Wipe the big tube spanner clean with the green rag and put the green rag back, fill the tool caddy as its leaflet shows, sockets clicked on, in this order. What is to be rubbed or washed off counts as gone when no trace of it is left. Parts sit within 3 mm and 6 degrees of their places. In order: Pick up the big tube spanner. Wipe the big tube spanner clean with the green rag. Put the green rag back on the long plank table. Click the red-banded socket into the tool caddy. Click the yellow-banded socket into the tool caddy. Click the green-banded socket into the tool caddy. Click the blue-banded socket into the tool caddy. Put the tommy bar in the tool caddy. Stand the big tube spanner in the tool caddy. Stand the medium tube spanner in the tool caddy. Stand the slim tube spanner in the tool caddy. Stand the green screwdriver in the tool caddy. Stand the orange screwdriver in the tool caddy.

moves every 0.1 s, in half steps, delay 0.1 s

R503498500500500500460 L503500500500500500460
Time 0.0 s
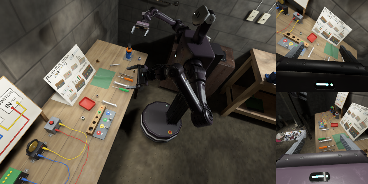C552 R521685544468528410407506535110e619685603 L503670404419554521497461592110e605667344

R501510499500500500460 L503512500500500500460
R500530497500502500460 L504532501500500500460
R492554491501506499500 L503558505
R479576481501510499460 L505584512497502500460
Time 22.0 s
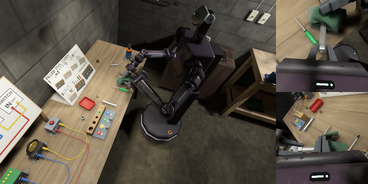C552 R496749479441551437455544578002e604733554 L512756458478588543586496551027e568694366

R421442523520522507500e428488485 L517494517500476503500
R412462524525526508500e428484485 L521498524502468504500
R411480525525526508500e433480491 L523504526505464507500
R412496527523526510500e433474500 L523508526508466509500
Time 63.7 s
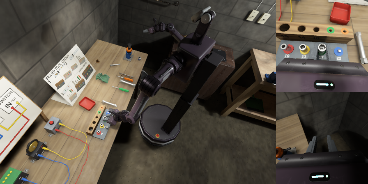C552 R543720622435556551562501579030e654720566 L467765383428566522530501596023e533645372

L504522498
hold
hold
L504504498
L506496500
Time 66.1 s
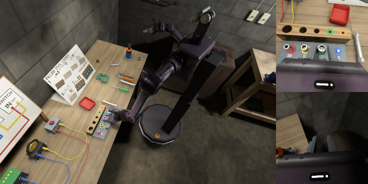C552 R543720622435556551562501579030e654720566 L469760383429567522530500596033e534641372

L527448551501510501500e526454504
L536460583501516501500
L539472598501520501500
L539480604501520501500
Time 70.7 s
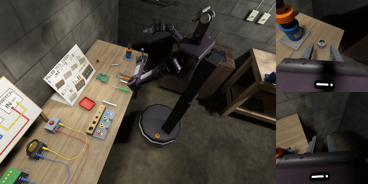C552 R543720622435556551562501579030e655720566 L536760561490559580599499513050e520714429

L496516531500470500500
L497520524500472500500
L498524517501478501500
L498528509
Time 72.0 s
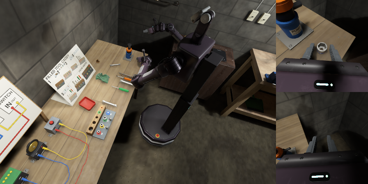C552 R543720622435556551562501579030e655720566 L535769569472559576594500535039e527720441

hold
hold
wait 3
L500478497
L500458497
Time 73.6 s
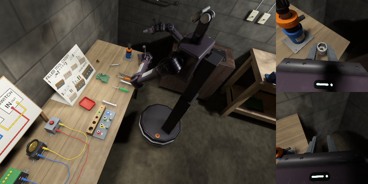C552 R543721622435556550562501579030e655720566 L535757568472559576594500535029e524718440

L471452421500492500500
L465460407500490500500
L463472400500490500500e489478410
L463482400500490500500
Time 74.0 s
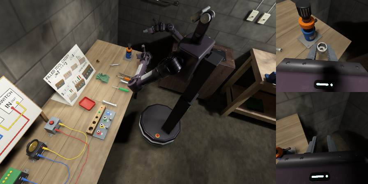C552 R543720622435556550562501579030e655720566 L529747553468559574592500539029e520714426

L462486397500490500500
L462490397500490500500
L462494397500490500500
L461496396500490500500
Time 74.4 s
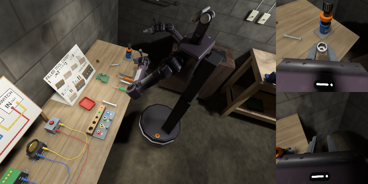C552 R543720622435556550562501579030e654720566 L521744531463559572589500546029e519705404

L462498397500490500500
L464500399500490500500
L464502399500490500500
L462504397501490501500
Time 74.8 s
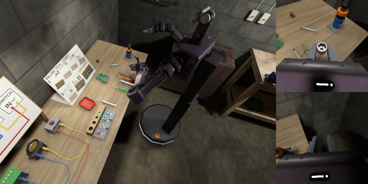C552 R543720622435556551562501579030e654720566 L512744509458559569585500552029e521686385

L462504397501490501500
L463504400499490501500
L463506400499490501500
L463506400500490500500
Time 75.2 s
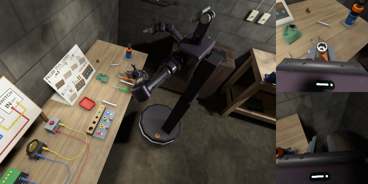C552 R543720622435556551562501579030e654720566 L504745486453559566581500558029e525663375

L464506399500490500500
L464508399500490500500
L464510399500490500500
L464510399499490501500
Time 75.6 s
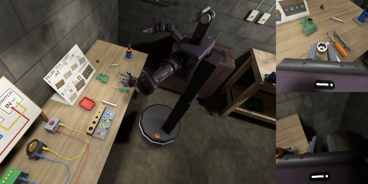C552 R543720622435556551562501579030e654720566 L496746464448559562577500564029e529645374

L464512399499490501500
L464512399501490501500
L464512399501490501500
L464514399500490500500
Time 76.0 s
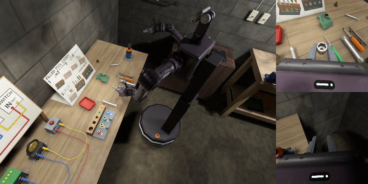C552 R543720622435556551562501579030e654720566 L487749441444559558572500570029e531638375

L464516402500490500500
L464518402500490500500
L467518401499490501500
L467520401499490501500
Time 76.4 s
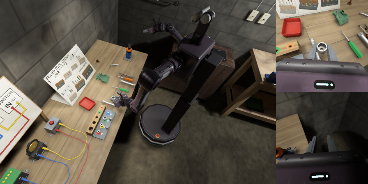C552 R543720622435556551562501579030e654720566 L479753419440559554566499575029e531639375

L469524408500490500500
L477524432
L488520460499496501500
L495510482
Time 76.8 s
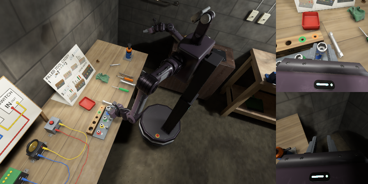C552 R543720621435556551562501579030e654720566 L472758400437559551562499578029e530645374

hold
hold
hold
hold
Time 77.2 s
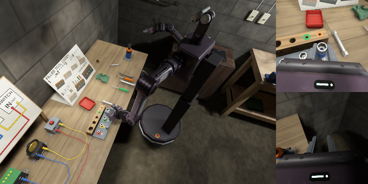C552 R543720622435556551562501579030e654720566 L471760398436559549561500579029e529647374

hold
hold
L504496501
hold
L504498501
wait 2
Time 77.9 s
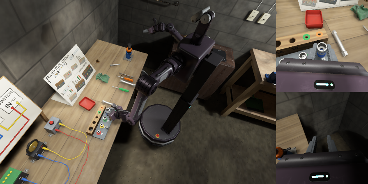C552 R543720622435556551562501579030e654720566 L471760398436559549561500579029e530646374

L506506500
L507512498
L506514500500498500500
L503512500
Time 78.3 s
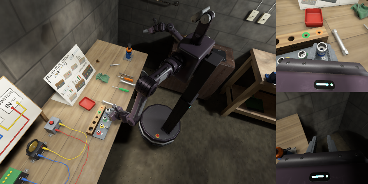C552 R543720622435556551562501579030e654720566 L472762398436559549561500579029e529648374

L503514500
L503518500
L503522500
L503526500
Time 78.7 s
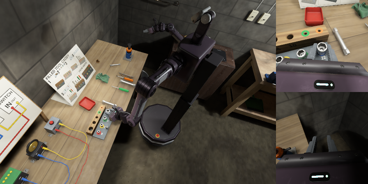C552 R543720622435556551562501579030e654720566 L472764398435558549560500580029e529651373

hold
hold
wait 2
L503508500
L504498501
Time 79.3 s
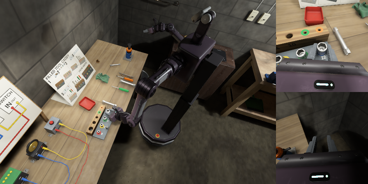C552 R543720622435556551562501579030e654720566 L472765398434557549560500580029e528653373

L504496501
hold
hold
hold
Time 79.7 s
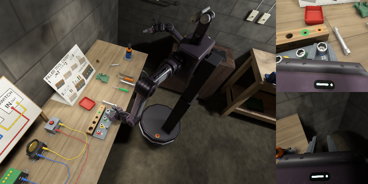C552 R542720622435556551562501579030e654720566 L472765398435559549560500580029e529651373

L503498500
L503500500500500500510
hold
hold
hold
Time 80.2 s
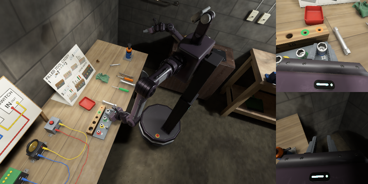C552 R543720622435556551562501579030e654720566 L472765398435559549560500580029e529651373

hold
L503498500
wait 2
L505478497
L508456497500500500485
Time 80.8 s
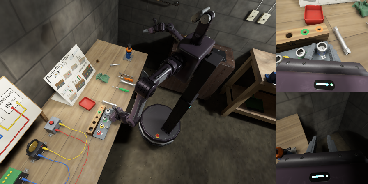C552 R543720622435556551562501579030e654720566 L472765398435559549560500580039e529651373

L509438502e517444502
L505428515e523434504
L497426540
L490434569
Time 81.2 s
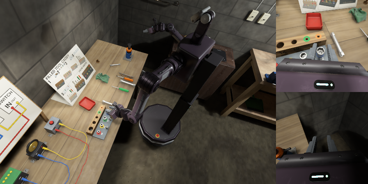C552 R543720622435556551562501579030e654720566 L473753399435559549560500580024e532639374

L484444587
L482456593
L482464596
L481468598
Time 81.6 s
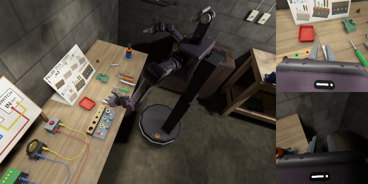C552 R543720622435556551562501579030e654720566 L469741416435559548560500580024e536628377

L479472599
L481478600
L481484600
L481488600
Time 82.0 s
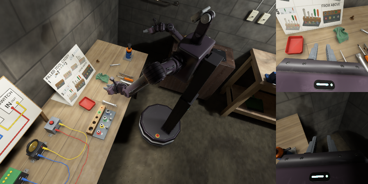C552 R543720622435556551562501579030e654720566 L464735438435559549560500580024e535628377

L479492602
L479498602
L481508598
L483518589
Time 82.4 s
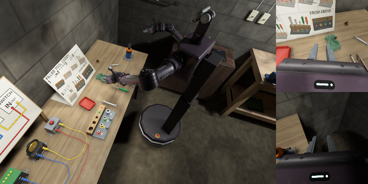C552 R543720622435556551562501579030e654720566 L459734461435559549560500580024e529642376

L488526562
L496528531
L502518510
hold
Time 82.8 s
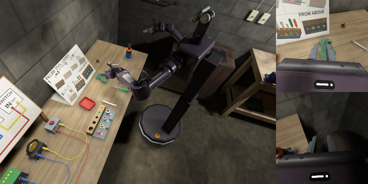C552 R543720622435556551562501579030e655720566 L455740475435559548560500580024e524663376

L503498500
hold
B499500500
B492497500
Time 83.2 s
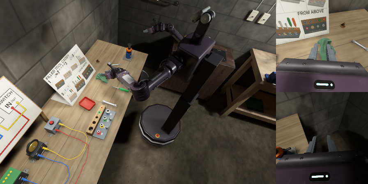C552 R543720622435556551562501579030e655720566 L455741476435559549560500580024e524664377

B479491500
B465485500
B455481500
B450479500
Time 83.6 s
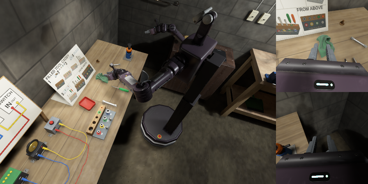C552 R550721619435557551562500579030e664720563 L463741473436559549560500580024e532663374

B451480500
B458483500
B471488500
B485494500
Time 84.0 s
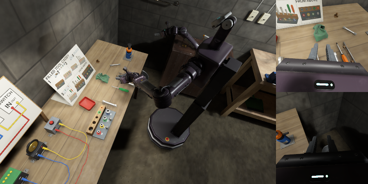C552 R575720612434556551562501579030e685720556 L487740466435559549560500580024e554664367

hold
hold
hold
hold
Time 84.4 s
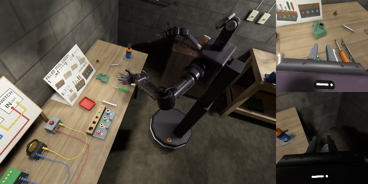C552 R577721612435556551562501579030e688720555 L489741465435559549560500580024e558665366

hold
hold
hold
hold
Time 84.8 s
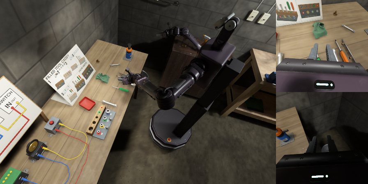C552 R577720611435556551562501579030e689720555 L490740465435559549560500580024e558664366

hold
L504498501
L515500510500496500500
L527506527499490499500
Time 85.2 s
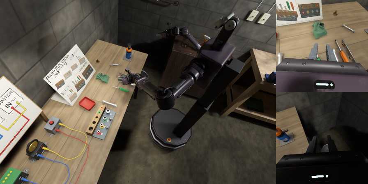C552 R577720611435556551562501579030e689720555 L489741465435559549560500580024e558664366

L540512549499484499500
L551518563498480496500
L557520569498480496500
L561522570497478497500
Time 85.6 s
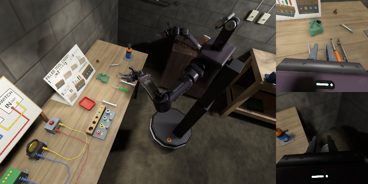C552 R577720611435556551562501579030e689720555 L497744475432561541551500586024e556680370

L559526569497478497500
L558530567500478497500
L555536562500480497500
L547540555499482499500
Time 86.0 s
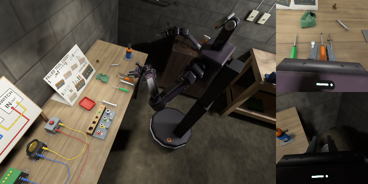C552 R577720611435556551562501579030e689720555 L510750491428563528536500593024e555701386

L532538536499488499500
L518532519499494499500
L510518504
hold
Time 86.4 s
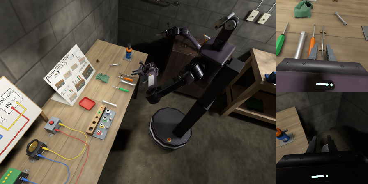C552 R577721612435556551562501579030e689720555 L517758500426564520527501596024e550704400

L503500497
hold
L503502500
L504516501
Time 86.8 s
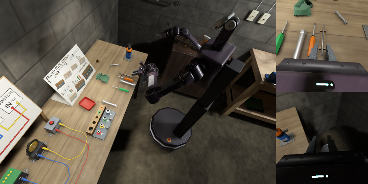C552 R577720611435556551562501579030e689720555 L517759500426564520527501596024e550704400

L507534501503500500500
L507542501
L504542498
L501536499
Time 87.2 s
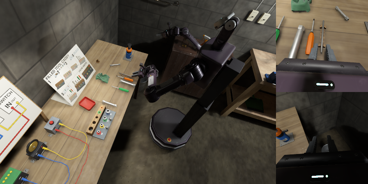C552 R577720611435556551562501579030e689720555 L518765500426564521527500596024e549704403

L501528499
L504516498
hold
hold
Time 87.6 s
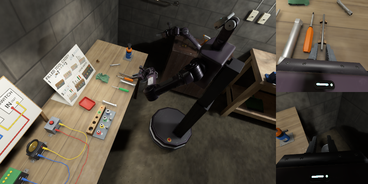C552 R577720611435556551562501579030e689720555 L518772500426564521527499596024e549704405

L501498499500500500476
hold
hold
hold
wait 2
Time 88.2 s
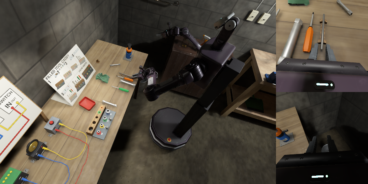C552 R577720611435556551562501579030e689720555 L518771500426564521527499596016e549704405

hold
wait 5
L501500496
hold
hold
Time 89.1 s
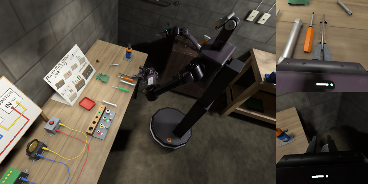C552 R577720611435556551562501579030e689720555 L518771500426564521527499596007e549704405

hold
L501480499
L500458497
L501450499500500500500
L503458497
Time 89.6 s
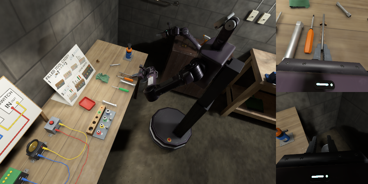C552 R577721611435556551562501579030e689720555 L518767500426564521527499596007e549704403

L501474499
hold
hold
hold
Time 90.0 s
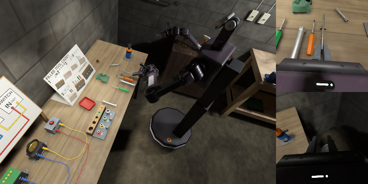C552 R577720611435556551562501579030e689720555 L518762500427565521527500596007e549704401

L500478494501498501500
L498456487501494501500
L488446468503484503500
L481446446503472503500
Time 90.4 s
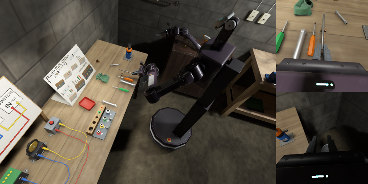C552 R577720611435556551562501579030e689720555 L518757499426564520525499597007e550703400

L476456436506466502500
L476472433506464502500
L475484435506464505500
L475490435506464505500
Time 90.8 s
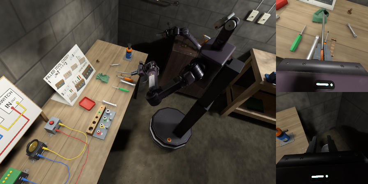C552 R577720611435556551562501579030e689720555 L513748486422563504502496600007e551702394

L475494435504464504500
L477500432504464504500
L479502433504464504500
L479504433506464502500
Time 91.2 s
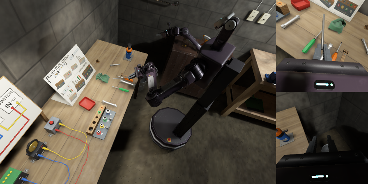C552 R577720611435556551562501579030e689720555 L507747472422560485475491596007e551699391

L480508435506464502500
L479508436506464505500
L479510436504464504500
L480512435504464504500e504502496
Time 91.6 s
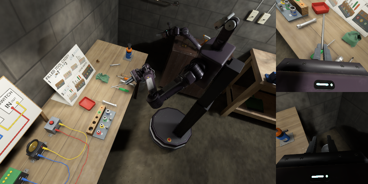C552 R577720611435556551562501579030e689720555 L502749458427560467450486585007e553699388

L482514436504466504500e503502497
L482514436504466504500
L482518436506464502500
L482518436507464504500
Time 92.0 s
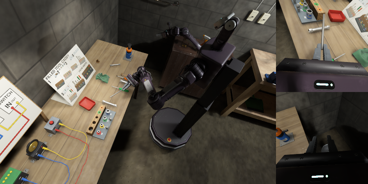C552 R577721611435556551562501579030e689720555 L498752443437560451429481568007e554700386

L483522437504464504500
L483524437504464504500
L483528437504466504500
L484530443504468504500
